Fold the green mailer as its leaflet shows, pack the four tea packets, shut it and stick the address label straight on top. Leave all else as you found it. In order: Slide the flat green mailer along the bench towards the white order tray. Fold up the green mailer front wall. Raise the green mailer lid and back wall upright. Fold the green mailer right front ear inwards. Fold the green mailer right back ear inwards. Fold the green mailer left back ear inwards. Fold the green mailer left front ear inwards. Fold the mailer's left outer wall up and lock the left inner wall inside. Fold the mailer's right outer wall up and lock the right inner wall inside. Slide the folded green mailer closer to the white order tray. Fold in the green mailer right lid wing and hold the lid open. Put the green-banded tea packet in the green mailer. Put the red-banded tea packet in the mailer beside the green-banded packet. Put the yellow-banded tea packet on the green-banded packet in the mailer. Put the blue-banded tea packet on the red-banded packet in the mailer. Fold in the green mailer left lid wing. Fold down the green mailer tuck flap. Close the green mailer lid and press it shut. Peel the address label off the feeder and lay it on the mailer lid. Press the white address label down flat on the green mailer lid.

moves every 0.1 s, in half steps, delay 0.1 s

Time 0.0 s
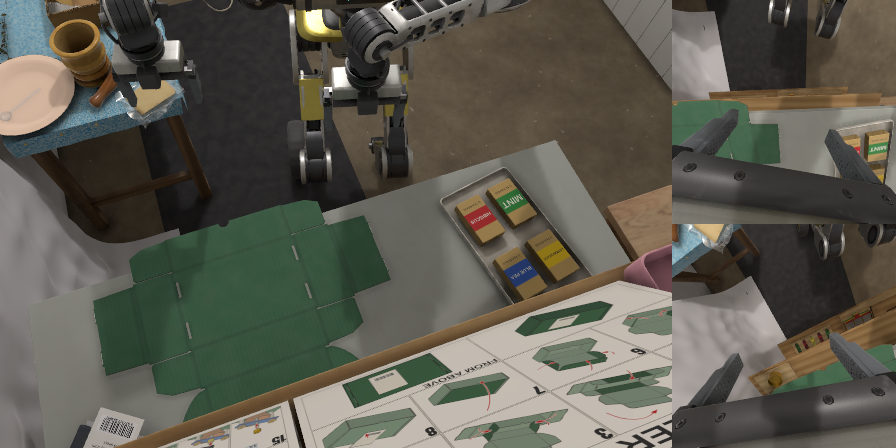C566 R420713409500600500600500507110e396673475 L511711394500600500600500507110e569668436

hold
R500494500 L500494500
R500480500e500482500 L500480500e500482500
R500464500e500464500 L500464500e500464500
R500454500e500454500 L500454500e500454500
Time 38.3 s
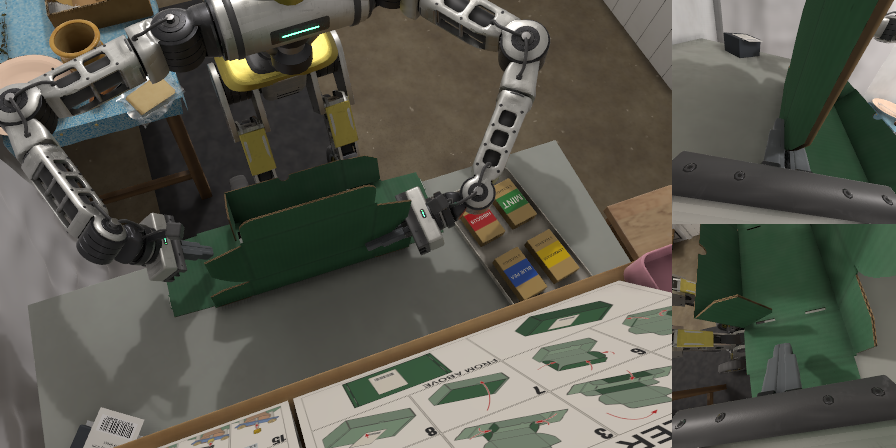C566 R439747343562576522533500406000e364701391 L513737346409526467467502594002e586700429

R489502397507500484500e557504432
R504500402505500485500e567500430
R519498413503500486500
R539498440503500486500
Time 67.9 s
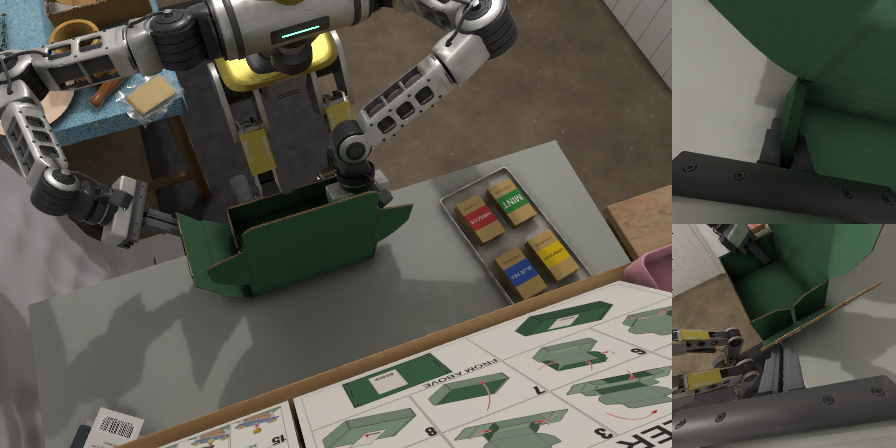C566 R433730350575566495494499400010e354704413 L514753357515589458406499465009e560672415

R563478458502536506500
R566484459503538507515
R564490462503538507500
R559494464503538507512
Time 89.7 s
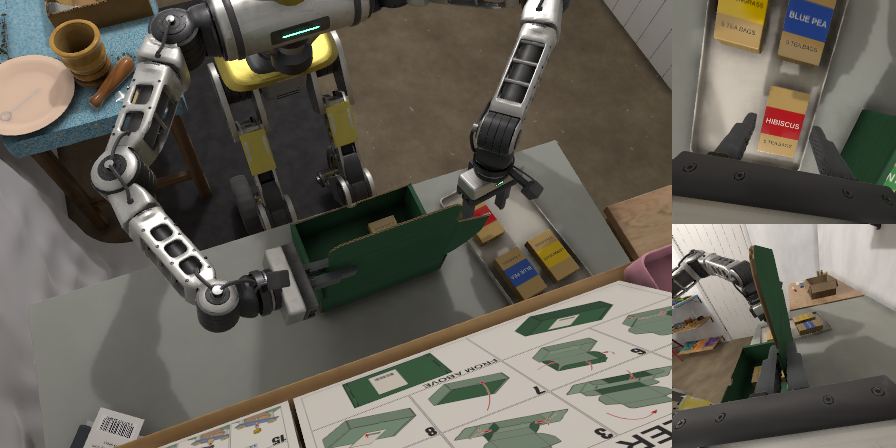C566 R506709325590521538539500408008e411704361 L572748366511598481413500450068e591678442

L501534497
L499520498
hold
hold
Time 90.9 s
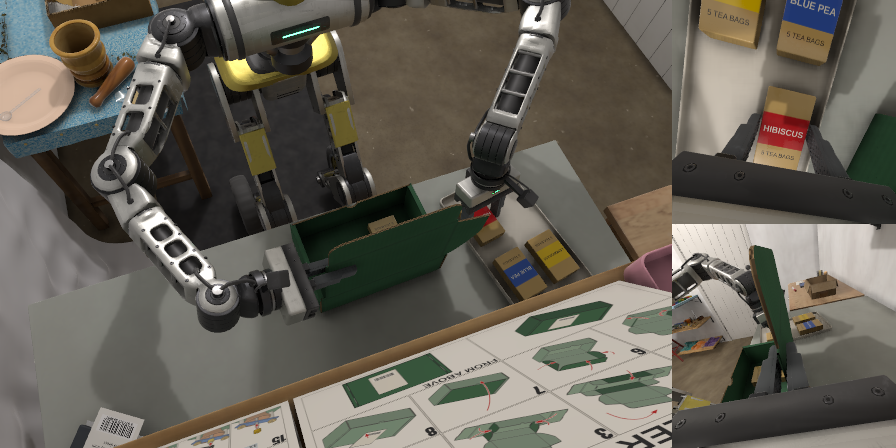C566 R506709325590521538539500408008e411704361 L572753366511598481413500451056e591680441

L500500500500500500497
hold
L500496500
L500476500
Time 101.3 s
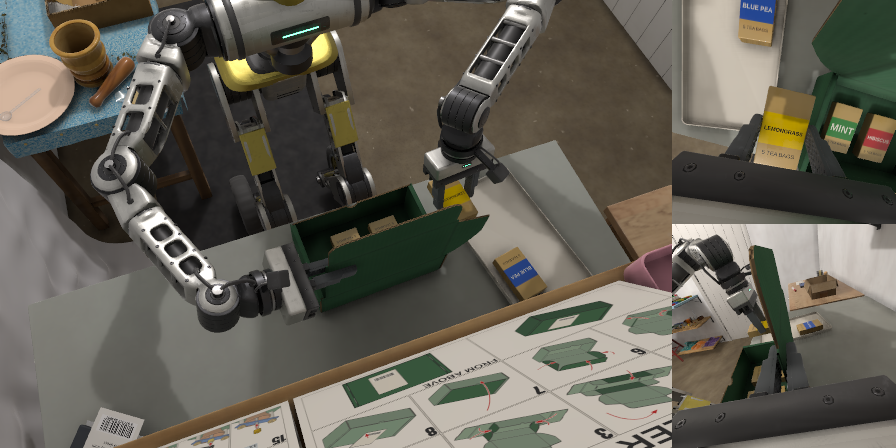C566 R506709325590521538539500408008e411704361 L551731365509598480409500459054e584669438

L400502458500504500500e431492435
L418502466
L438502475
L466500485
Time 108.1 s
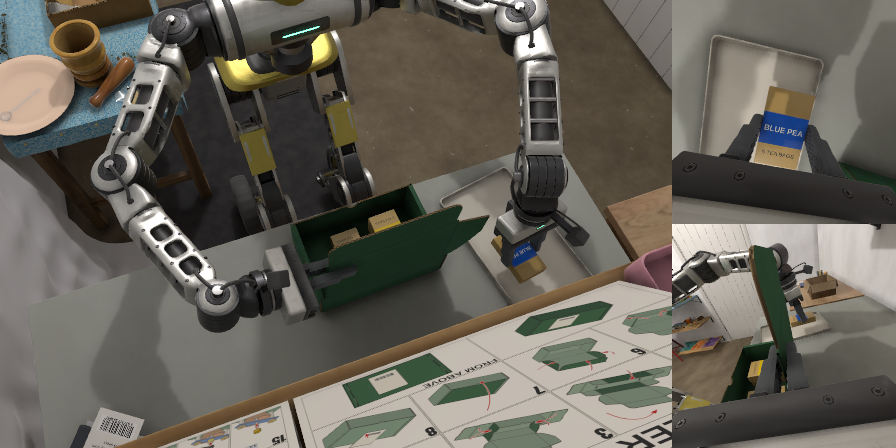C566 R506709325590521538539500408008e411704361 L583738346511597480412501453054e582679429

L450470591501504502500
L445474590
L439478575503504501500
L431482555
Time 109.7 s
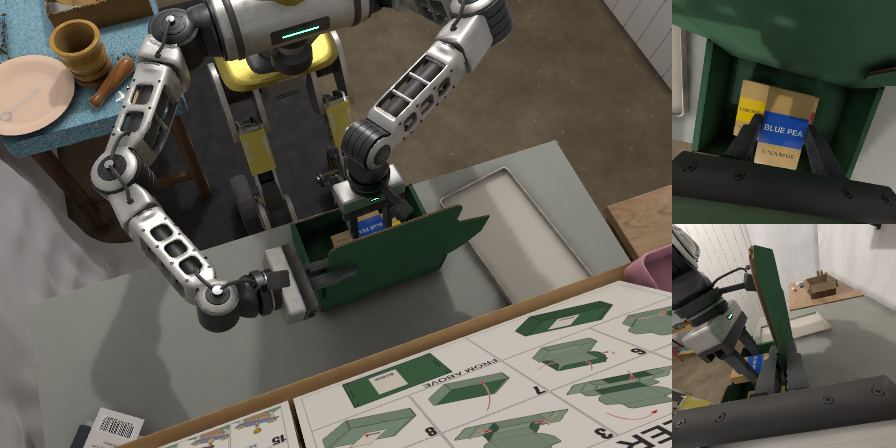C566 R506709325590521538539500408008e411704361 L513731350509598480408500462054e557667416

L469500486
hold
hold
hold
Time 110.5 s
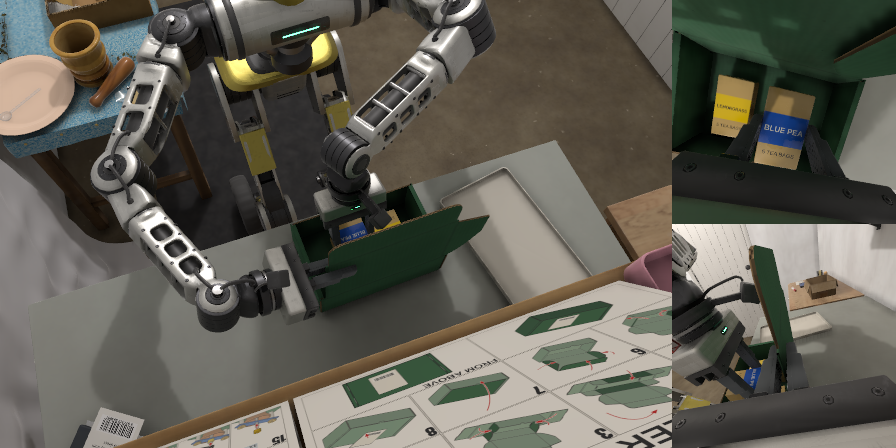C566 R506709325590521538539500408008e411704361 L508736347509598480407500463054e551670411

L500556500
L500548500
L500536500
L500520500
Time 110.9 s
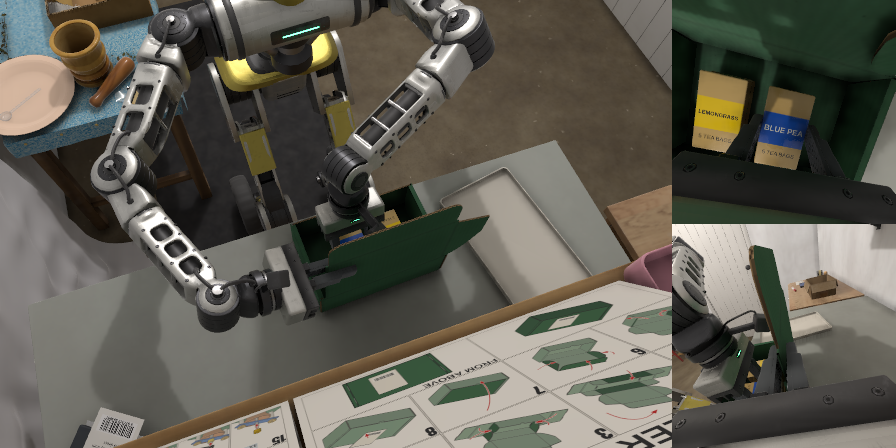C566 R506709325590521538539500408008e411704361 L508746347508598480407500463054e551675409

L500506500500500500511
hold
L500496500
L500472500
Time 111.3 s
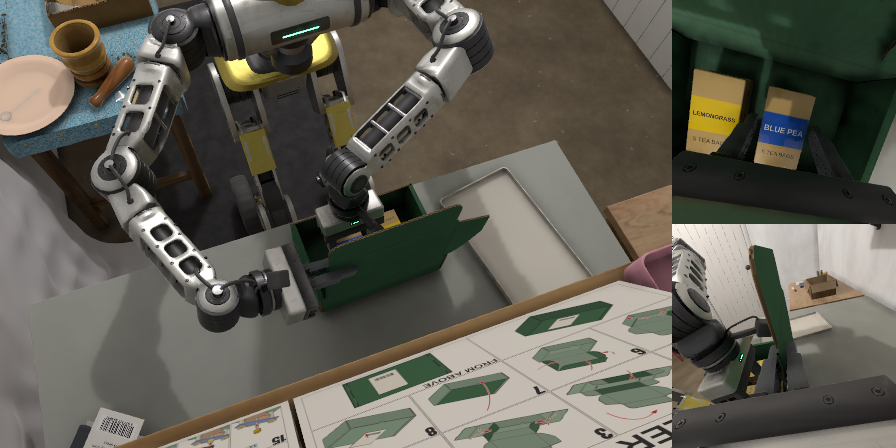C566 R506709325590521538539500408008e411704361 L508747347508598480407500463065e551675409

L502446499
L510434503498502501500
L521438509494506502500
L537454513489516504500
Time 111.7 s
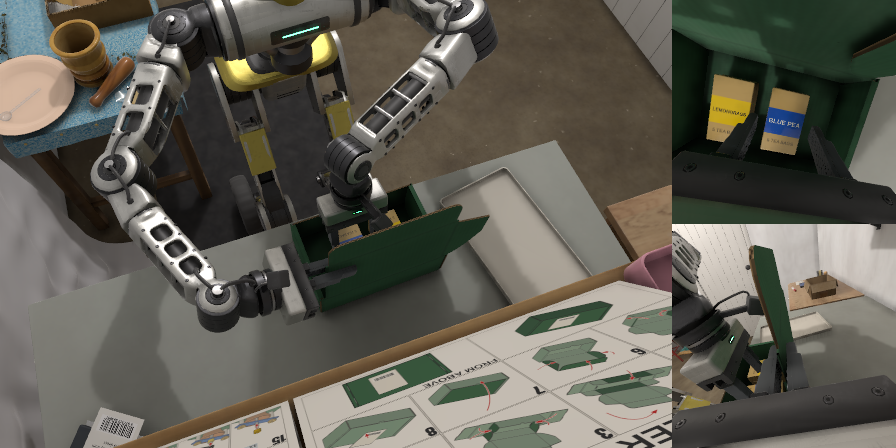C566 R506709325590521538539500408008e411704361 L510734348507597478406499465065e554669413

L550470517483526507500
L560480521479530506500e588488560
L563484523479530506500e588496566
L565486524480528508500
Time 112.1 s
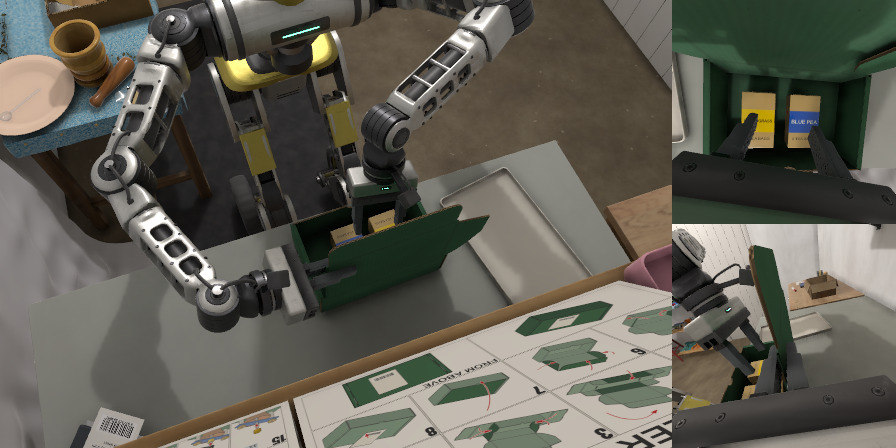C566 R506709325590521538539500408008e411704361 L520729352499594465402492482065e567667422

L565488524481528507500
L565486524481530505500
L565486524479530506500
L565486524480528508500
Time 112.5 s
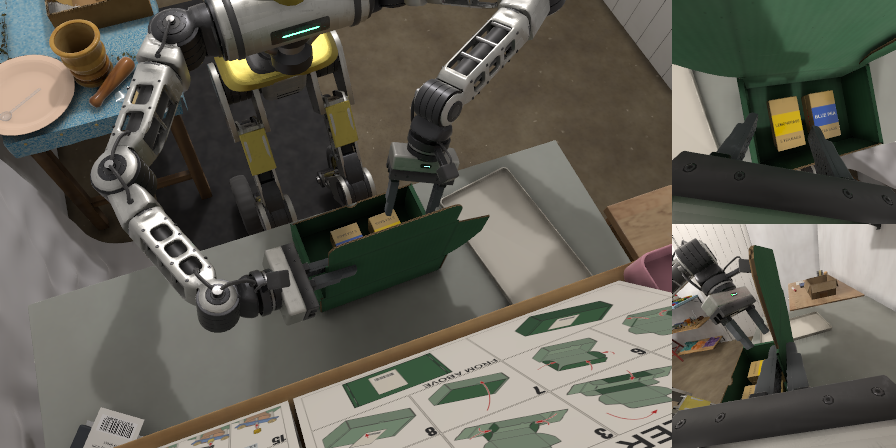C566 R506709325590521538539500408008e411704361 L534726357485587453401486506065e585671437

L565486524480528508500
L565484522479530506500
L565486522481530505500
L563486523481528505500
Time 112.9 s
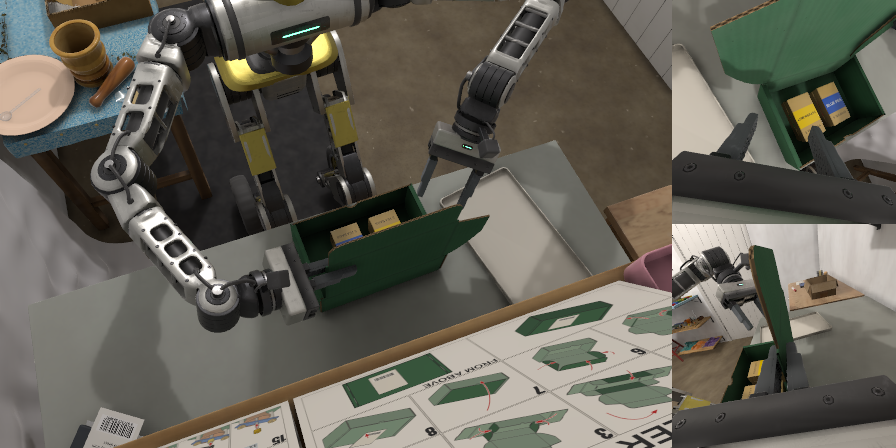C566 R506709325590521538539500408008e411704361 L548723362470578445406484529065e597681455

L556488521483526505500
L535492512489516504500
L512498502496506501500
hold
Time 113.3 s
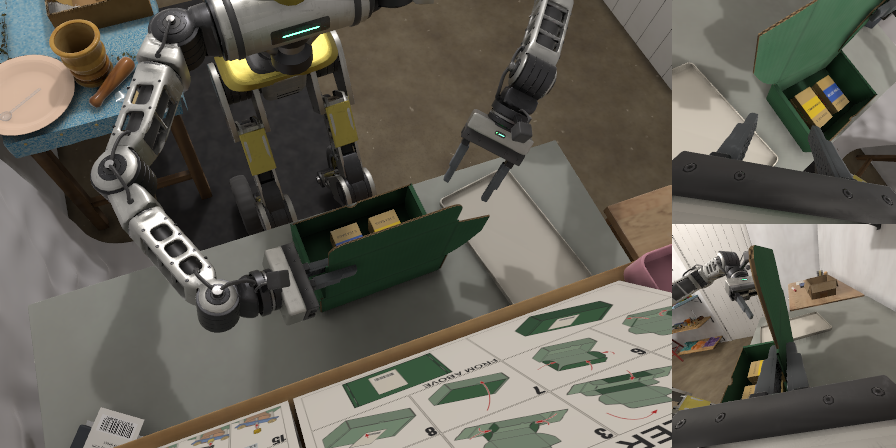C566 R506709325590521538539500408008e411704361 L557721366459571443412484544065e601689466

hold
L500500500
hold
L511492489496506501460
L530480473489518504460
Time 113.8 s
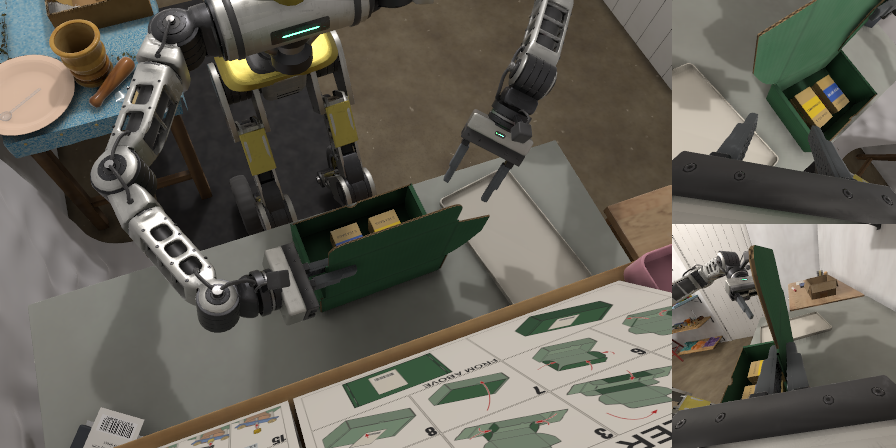C566 R506709325590521538539500408008e411704361 L557721366459571443412485544065e601689466

L543474457483526505460
L545476446479528506475e493510455
L537478436477530507500
L531482432479530506500
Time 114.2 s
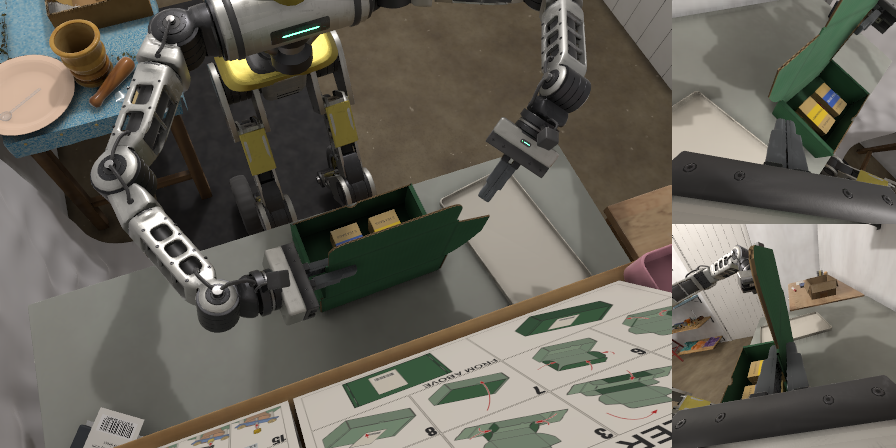C566 R506709325590521538539500408008e411704361 L565716358447563443421487559000e601691460

L515486434479530506500
L493486445477530507500
L473488459479528506500
L457490472481524505500
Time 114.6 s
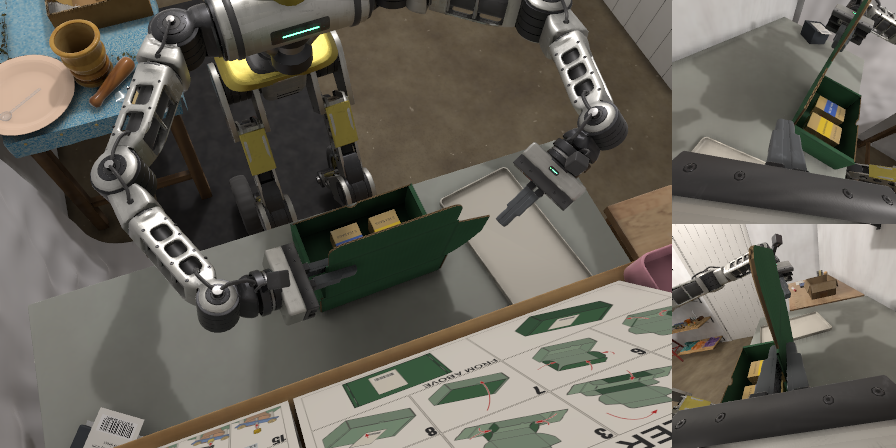C566 R506709325590521538539500408008e411704361 L568712345432551448437494577000e596695444

R500502500498502501500 L457494493488514503500
R499502503496502500500 L472502522497502497500
R498502505493502498500 L484504541503494492500
R498502505493500498500 L480508549507490491500
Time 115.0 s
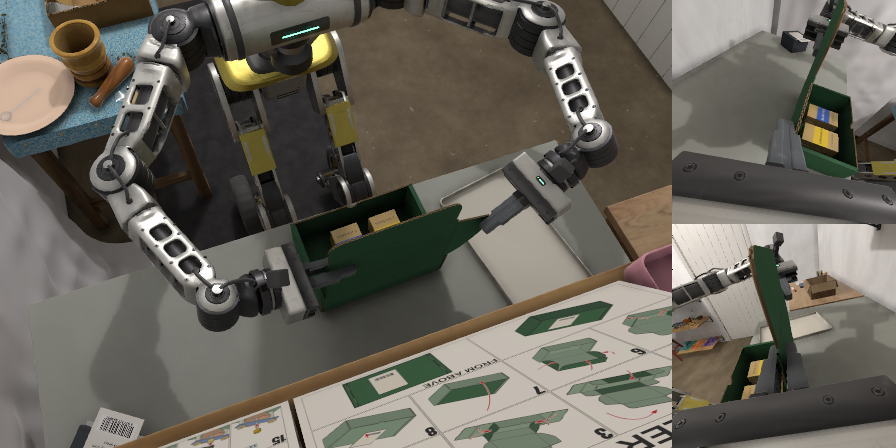C566 R506709326590521537539499408008e411704361 L560711343425546452446500584000e594697441

R498502505493500498500 L473510545507490491500
R496502506490504497500 L465514542507490491500
R497504508490504495500 L458516536508490493500e511480539
R495504509488504496500 L454518531508490493500e507478528
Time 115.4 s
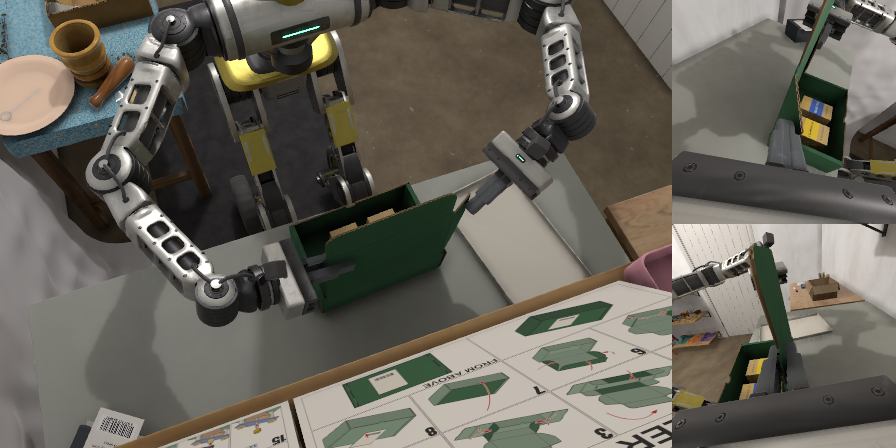C566 R505709328590521537540492409008e408704361 L555713352433552448439501579000e599695452

R495504510488504496500 L452518521508488493500
R495504510487504494500 L450516515508488493500
R493506516483504494500e468502511 L456518513504488494500
R492510523475504491500e460502514 L468522517502488499500
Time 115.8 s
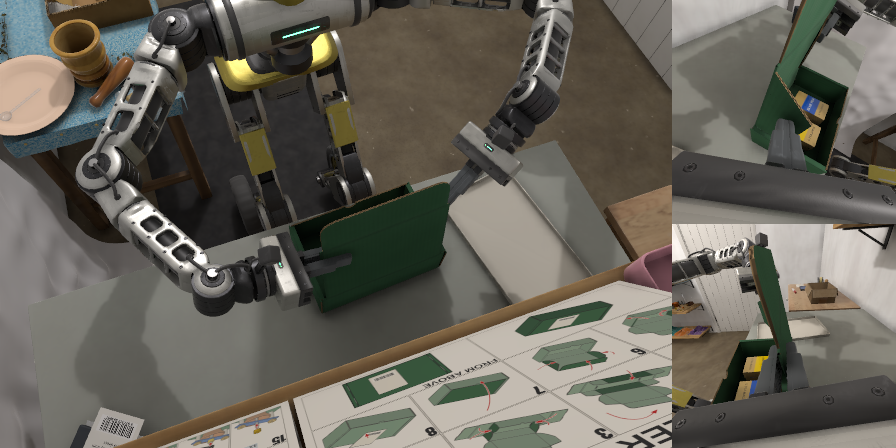C566 R504710331591521535539482410008e404706362 L545716357440558445432500574000e599691456

R489514528468504489500 L480526521497486503500
R488516530465502488500 L485528521496486506500
R488520530464502486500 L487530520495488504500
R488522530464502486500 L490532519497490503500
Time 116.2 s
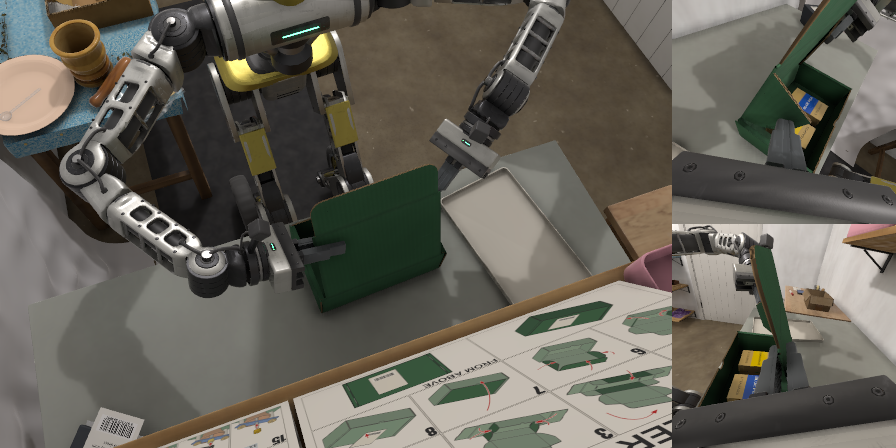C566 R502712336593520530536460416008e395708366 L540721361446557438425500566000e600690461

R489526528464502486500 L493534516497490503500
R489528528464500486500 L495534515497490503500
R492526524468500489500 L505520519499492503500
R494522517477500492500 L526490526504492499500
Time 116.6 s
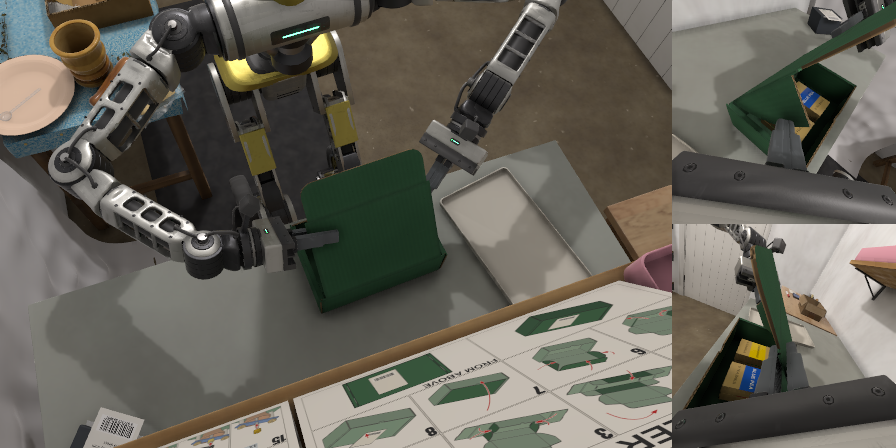C566 R499717343596516524529433432008e387713371 L538729366450554432420500559000e602692466

R495520515480500493500 L532460532507490495500
R494520513480500493500 L525438535509488494500
R496518512483500494500 L511424532510486494500
R497514508487500494500 L498412527510486494500e493458509
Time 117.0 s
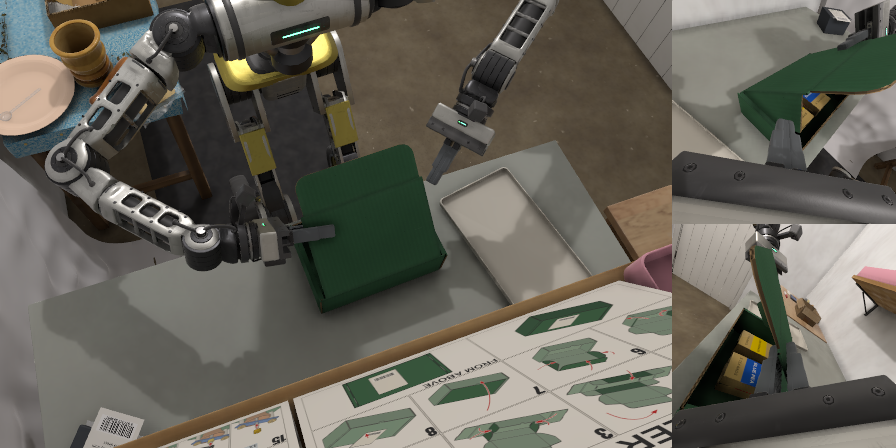C566 R498720346596515522525422442008e385716373 L543721372456557431416500554000e602690473

R498510505492500497500 L485416521511486496500e490450495
L476428516511488496500
L463450504510488494500
L444472490510488494500
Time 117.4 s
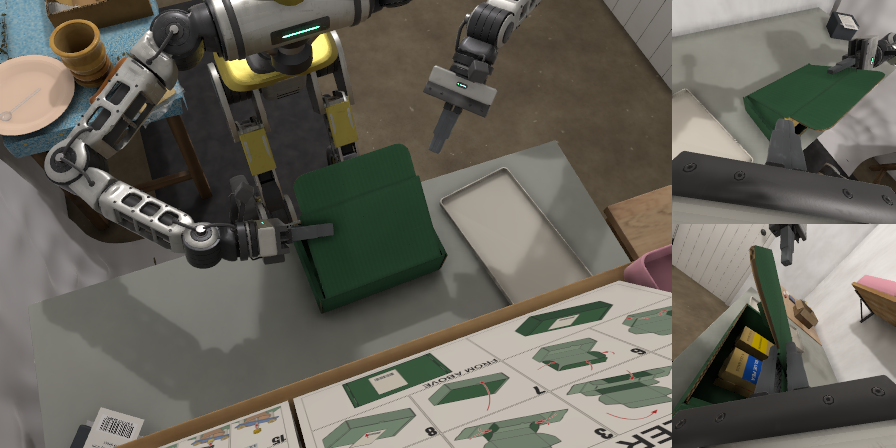C566 R497722347597514521523418448008e383717374 L541704377465564432411499545000e600681473

L425490478509488496500
L414500472509488496500e451428418
L413504470503482497500
L419506470491474499500
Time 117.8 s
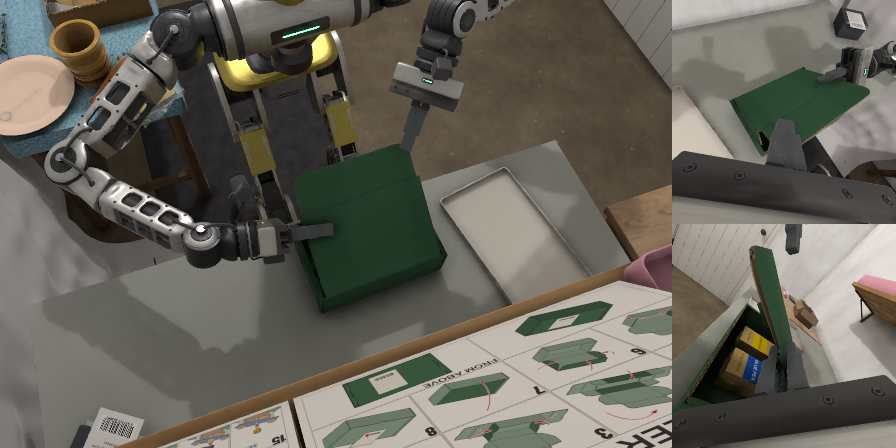C566 R498722347597514521523418448008e383717374 L524700372475571434406500535000e589664455

L425508474484470502500
L429506472480470504500
L429510472478470504500
L431514471479470506500e404466430
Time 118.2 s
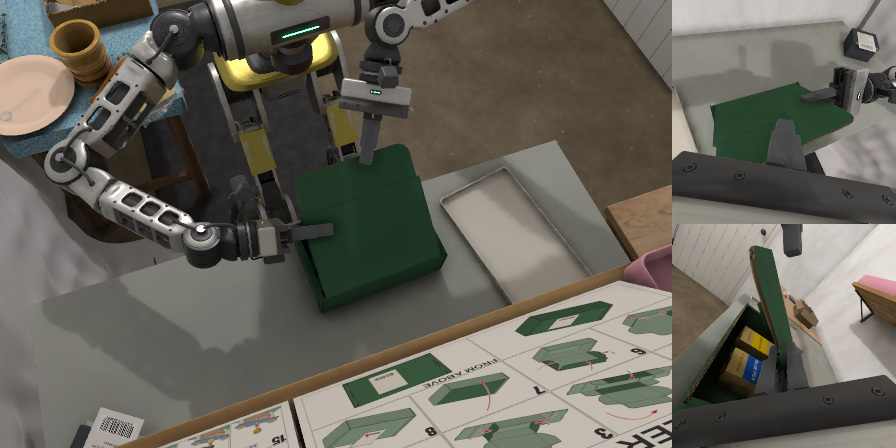C566 R498722347597514521523418448008e383717374 L508702366490562422401503515000e574654440

L437518476481472505500
L449518479483476505500
L465516488488482503500
L484508493
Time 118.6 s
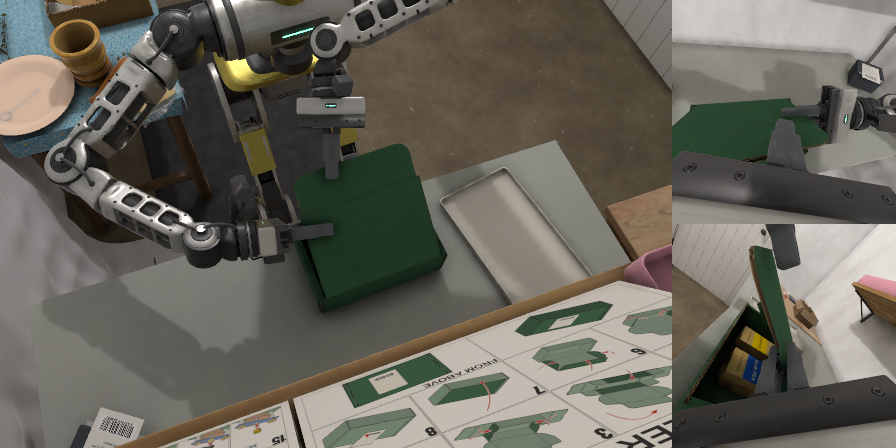C566 R498722347597514521523418448008e383717374 L496706361504551414400501496000e556650428

hold
hold
hold
R500504500500500500500 L494518511
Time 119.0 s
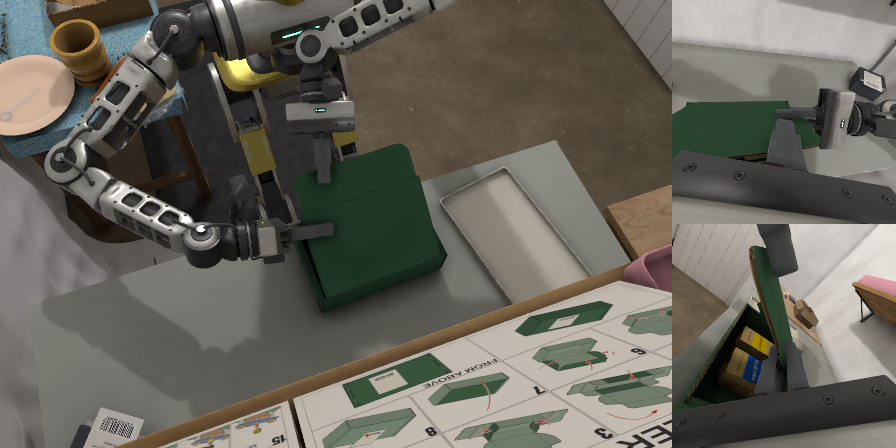C566 R498722347597514521523418448008e383717374 L494706361506550413400500493000e555650427

R500506500497500499500 L489534521
L488548520e480510482
L490554513e478514477
R501498497 L493562503e482522471
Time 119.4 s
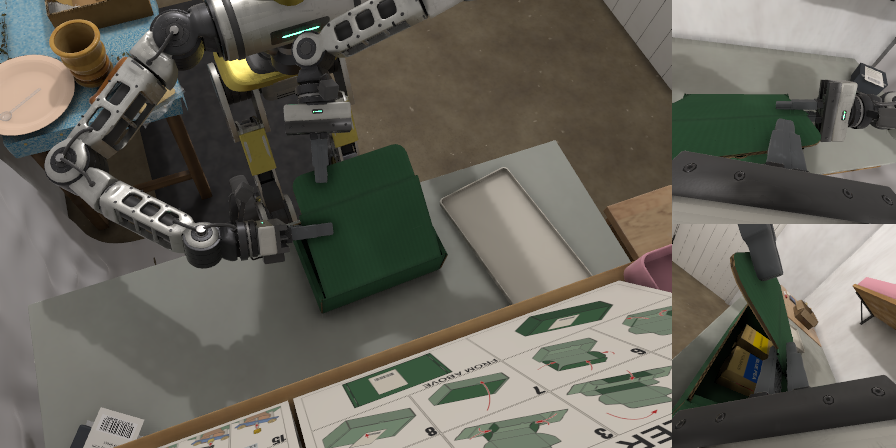C566 R497723348597514521523416451008e383718375 L493713364506549413400500493000e551652424

R501498497504502499500 L499564492e486530469
L506562483e493532471
R499498498502500499500 L511558474e498532473
R500500500502500499500 L514550469e505528479
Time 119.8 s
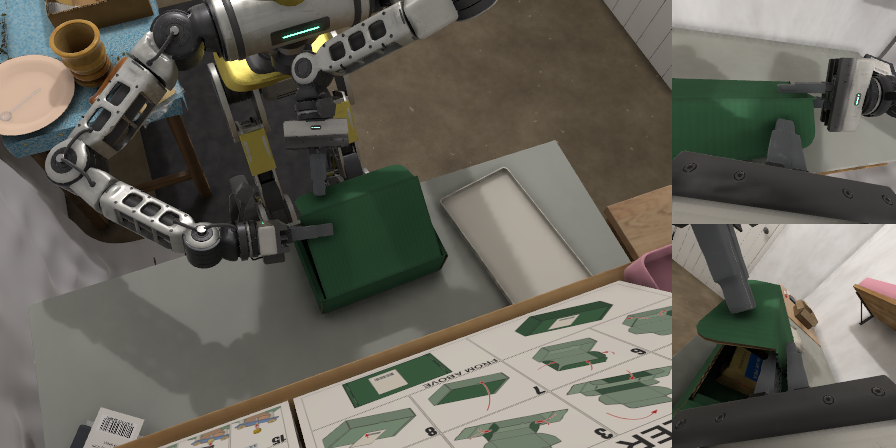C566 R497723348597514521522416451008e383718375 L493722362506549413400501493000e549657419

R499502503499500498500 L515540466e507526484
R498506505494500496500 L511532479503500501500e504520488
R497510510489500494500 L505526491
R496514512486498493500 L501520502
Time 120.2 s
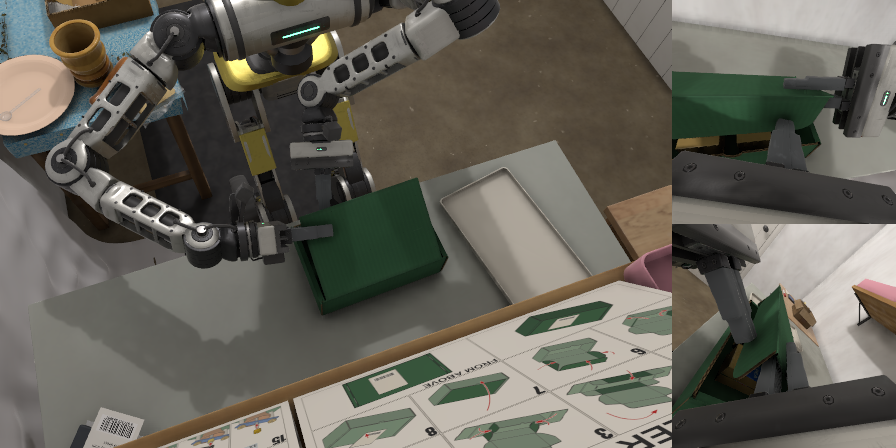C566 R497725348597513519520413455008e382720376 L495731357505549413400500494000e550662415

R496516512486498493500 L500518504
R496518512484498493500 L500516504
R496518512484498493500 L498512507
R495520510484498493500 L497510510
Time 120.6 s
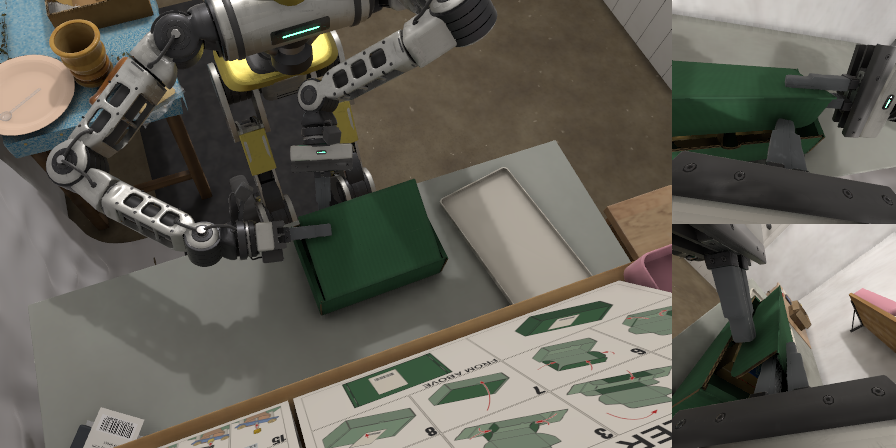C566 R497727349598510517515407465008e381723378 L494734359505550414400500494000e549664414

R497520510485498495500 L497506510
R498516507490498497500
hold
hold
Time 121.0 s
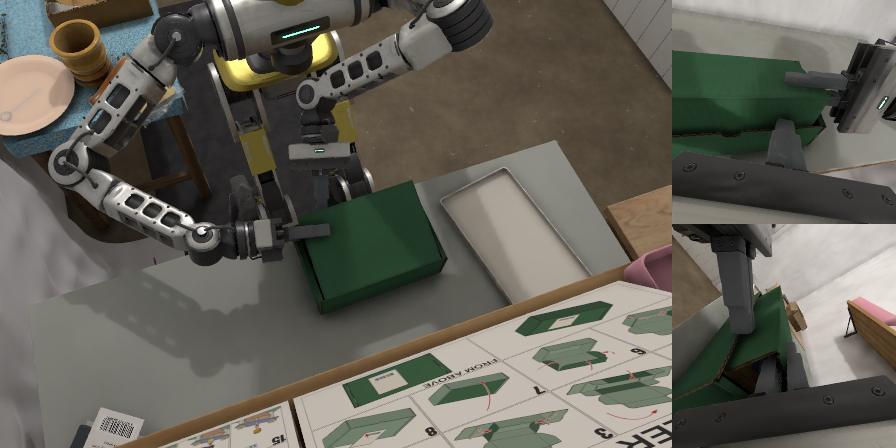C566 R496730350598508516513405472008e381725379 L493736361505550414400500494000e548665413

hold
hold
L500474511502502499500
L502450521508506499500
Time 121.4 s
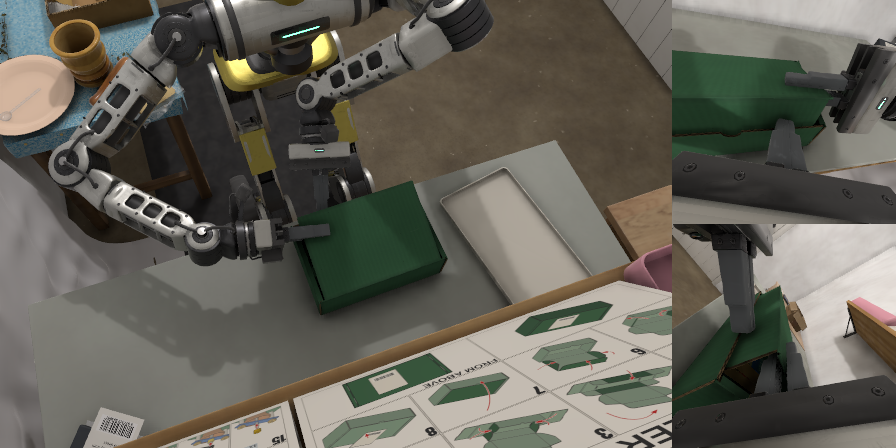C566 R496730350598508516513405473008e381725379 L493736361505551414400500494000e549664414

L512434519513508499500e540450551
R500504504500498500500 L526432505513508499500e549452560
L533444487513508499500
R501504502 L542464470513508499500
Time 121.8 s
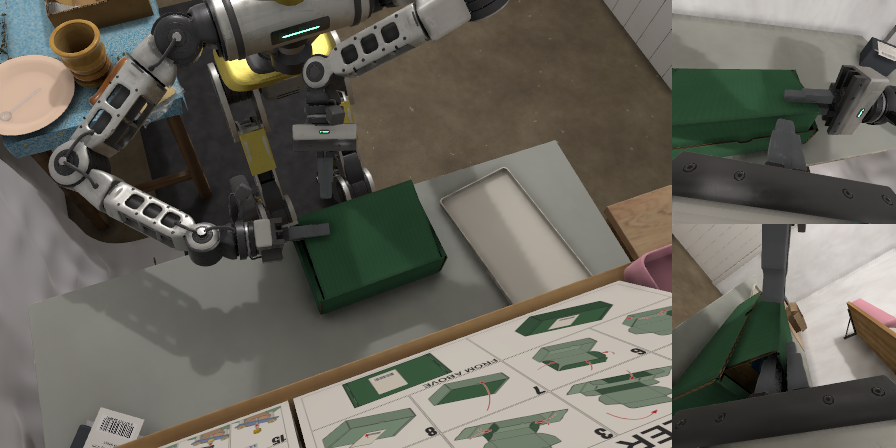C566 R496730350598508517513404474008e381725379 L497722364501558418400501499000e559655425

L551488450513508499500
L560504435513508499500e545520515
L562516428515508500500e535524508
Re501494497 L559520432514508499500e525526499
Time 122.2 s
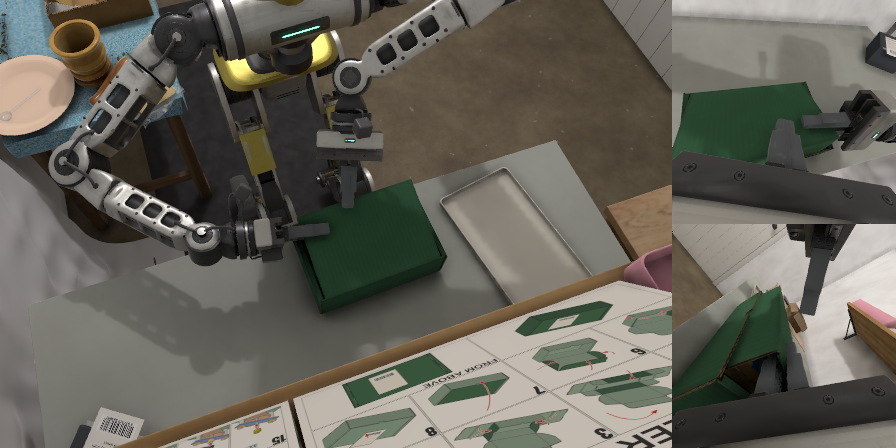C566 R496730350598508517513404474008e381725379 L508720353497565424400501505000e568658429

L546534443513508499500e515530488
L530546456513508499500
L516550470510508498500
R500502500502498499516 L507540480506506500500
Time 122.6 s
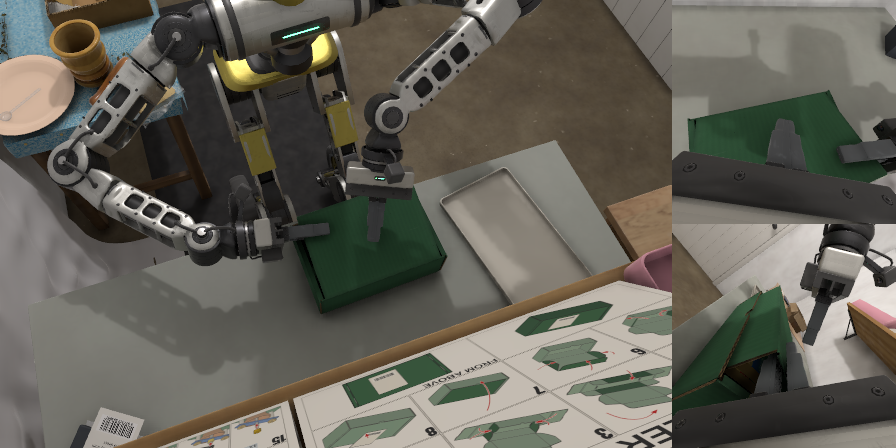C566 R496730350598508517512404474008e381724379 L516727342493572431401500510000e570663427

R500498500 L503524490
R501494502
R501492502500500500500
R497496499
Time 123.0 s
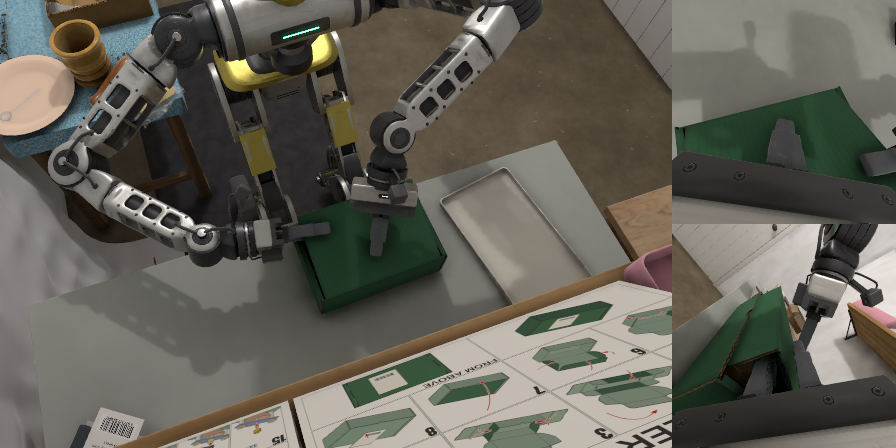C566 R496730351598508518513405473024e381724378 L517732340491574433401500513000e570667424

R476498494 L501502502
R453496491
R442494490
R442494490 L500502500502500499500
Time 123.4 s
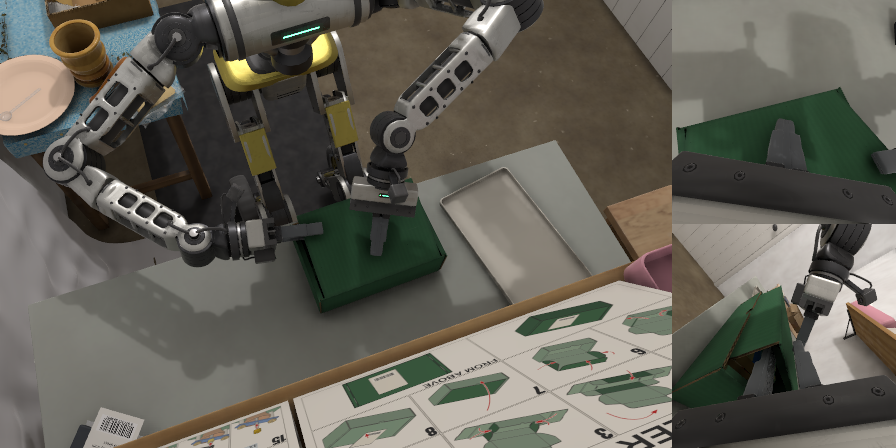C566 R490729349598508518513405473024e376722382 L517732340491574433401500513000e570667424

R442496490
R445496485500502500500 L498504501
R459496471499516503500 L497512503
R472494455495530504500 L496522506
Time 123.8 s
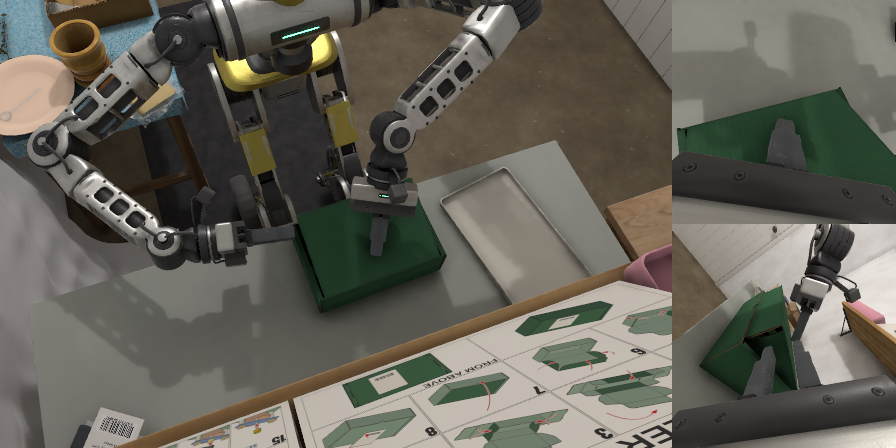C566 R479728347598508517513405473024e371720386 L517732340491574433401500513000e570667424

R477494447496536506500 L497532508
R478492444496538506500 L496530506
R478492444495540504500 L497526503
R479494446495538504500 L497520503e495504493
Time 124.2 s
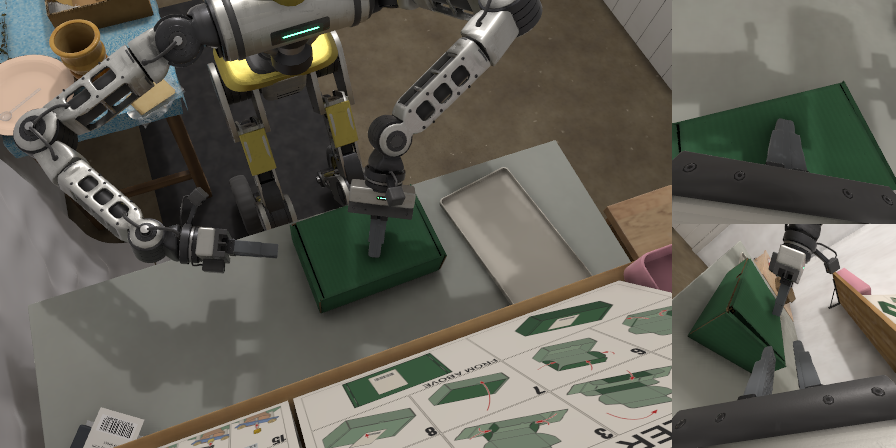C566 R473726335599512489509404473024e366714391 L517736340492574433401500513000e570669423

R478496444496538506500 L497518503e496500495
R478496444496538506503 L499514503
R480494450496536506500 L499494503506506500500
R481496452496534506500 L501472502508510499500
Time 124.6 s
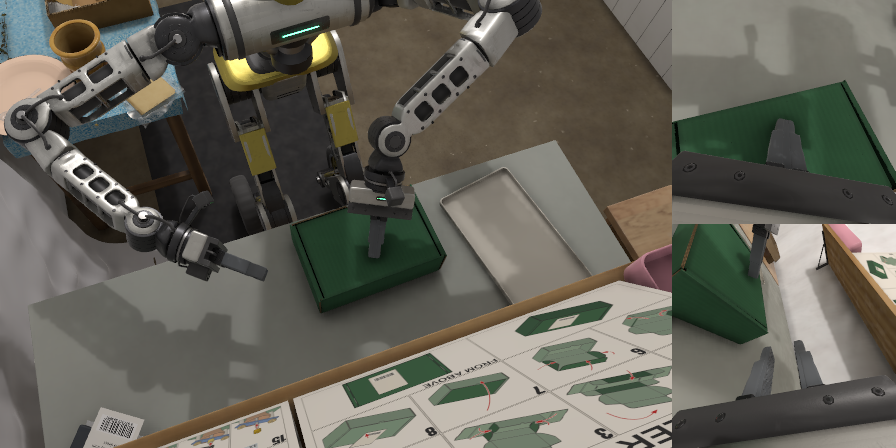C566 R469725325592515465506403475027e364711392 L517736340492573432401501513000e570668423

R487494462497526503500 L504460500506510500500
R490496476499518503500 L508470503504508499500
R493498483499512503500 L512484502502506499500
R497498488498508501500 L512490502502504499500
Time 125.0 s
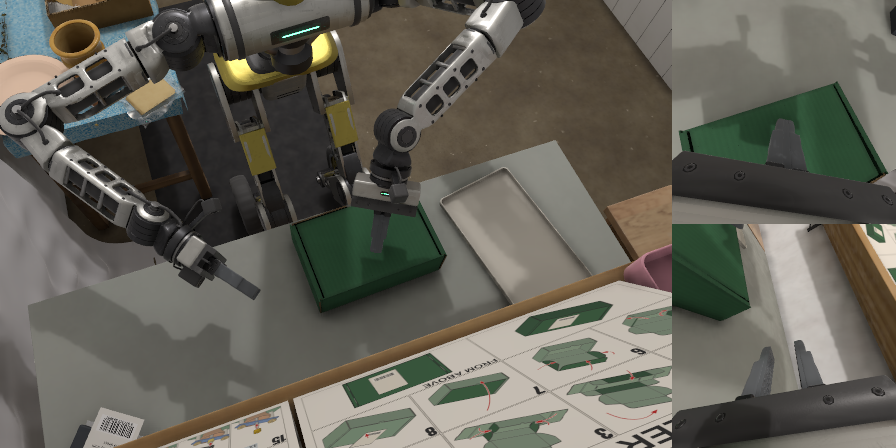C566 R466724317583516446504403476027e365704390 L518730341488576437402501520000e572666426

R498500490501508502500 L513488501502504499500
R492500486501510502500 L512488502502504499500
R490496485499510503500 L512490502503504501500
R490502487499510503500e509468494 L512490502502504499500
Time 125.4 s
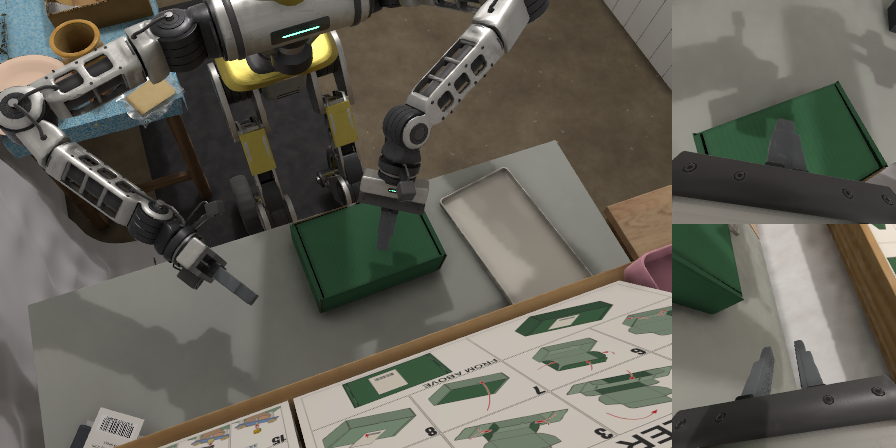C566 R465723315580516442503403476027e365699389 L520728341486577438403501523000e574666428

R491500478497516503500e511464489 L529490503504508499500e517502517
R485494463495526504500e521462481 L560486511507514497500
R478496451496534506500e525462477 L581486513508516499500
R476496445496538506500e528470474 L573492512508516499500
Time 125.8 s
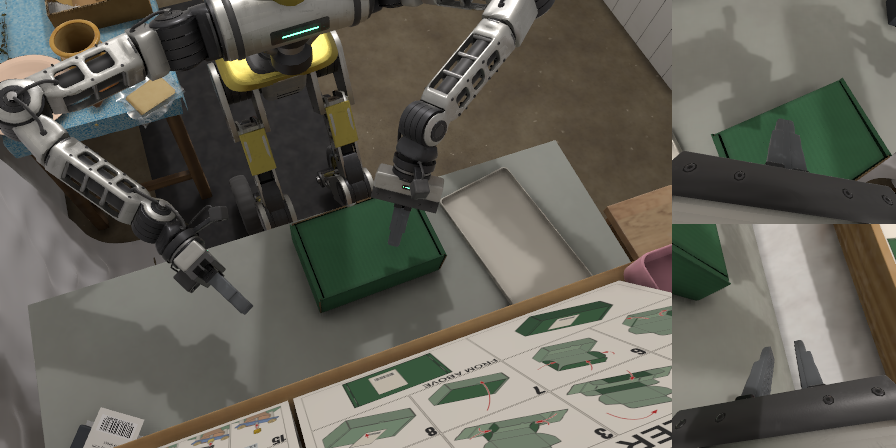C566 R463723309572516432502402478027e368692387 L527726343483579441404501529000e578667432

R476494445496540506500e531484470 L550496508506512498500
R476494445496540506500e531486470 L523498504
R477496447496538506500e537484468
R479494446496538506500e546480465
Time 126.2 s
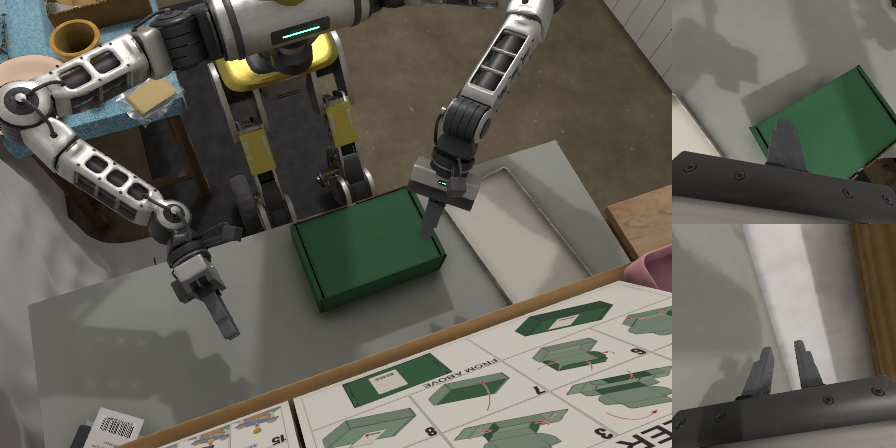C566 R458721298549517414500402481027e374687381 L539725345479582446407500537000e585671437

R478494449496540506500
R476494451495540504500
R473496455495538504503
R471502460496538506500e542508470
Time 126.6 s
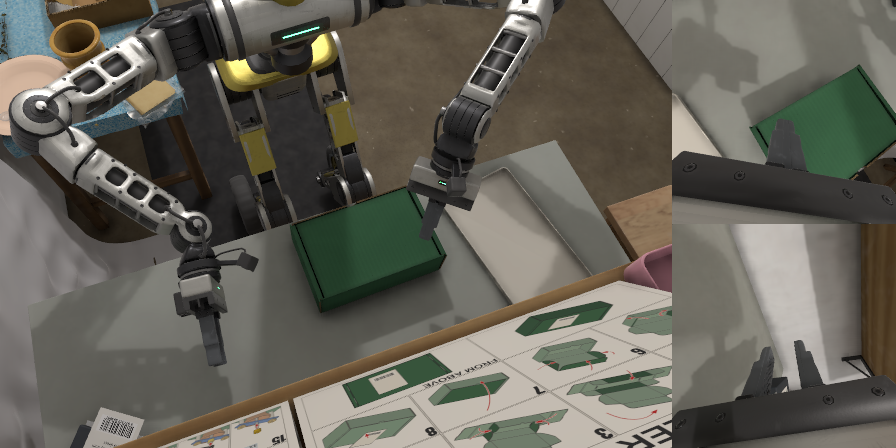C566 R453720287522515404499401484027e384683374 L538724345479582446407500536000e584671437

R465506466496536506500
R453514469497532503500
R437520477497528503500
R418536489498524501500
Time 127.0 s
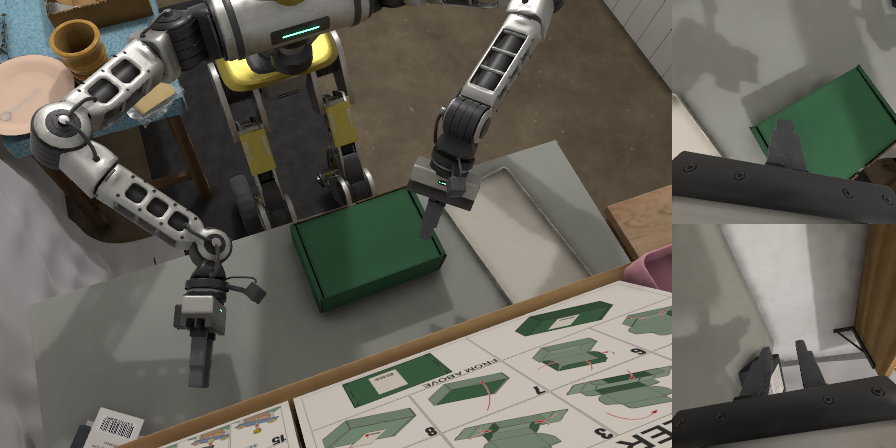C566 R444722278493513401499401487030e392686368 L538724345479582446407500536000e584671437

R406546501500520500500e464540512
R403550510500516500500
R413546515500514500500
R434538513500512500500
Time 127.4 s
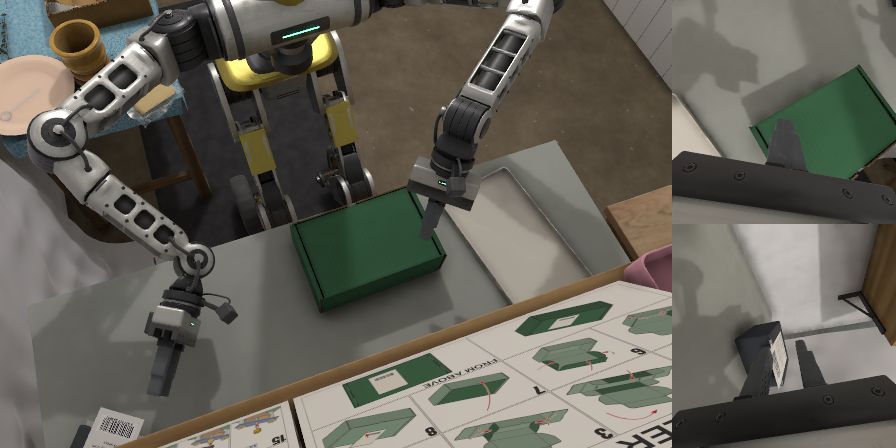C566 R427730278481512403498401488030e386692371 L538725345479582446407500536000e584671437

R456524509500508500500
R478510504e490512506
Re491508506
hold
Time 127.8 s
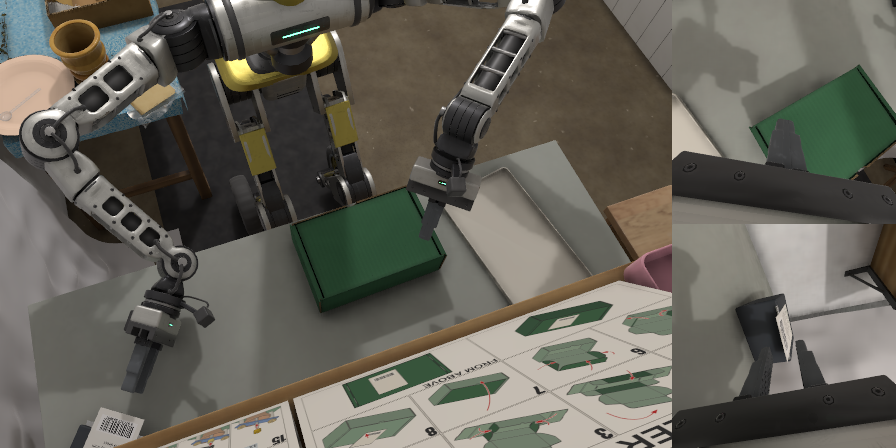C566 R416736280475512404497401488030e382695374 L538725345479582446407500536000e584671437

hold
R496504478
R489506455
R488506447
